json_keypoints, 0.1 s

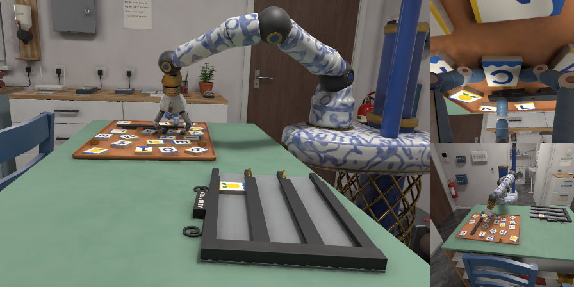R 592 -79 16, -6 -38 -92, 79 -59 19, 53, tips 0 -35 136, 30 17 136, -29 17 136. Base. Camera 593 1081 259, -12 -96 -24, -99 12 4
{"arm": {"points": [599.4, -32.9, 126.3, 563.3, -57.6, 8.8, 620.5, -100.4, 22.8], "thumb": [0.0, -34.7, 136.1], "index": [29.6, 17.4, 136.1], "middle": [-29.5, 17.3, 136.2]}, "base": [0.0, 0.0, 0.000]}

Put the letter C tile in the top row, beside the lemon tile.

{"arm": {"points": [599.3, -33.8, 122.6, 565.6, -60.2, 5.5, 618.7, -99.8, 18.6], "thumb": [0.0, -32.4, 134.2], "index": [28.4, 16.2, 134.2], "middle": [-26.5, 15.6, 132.8]}}
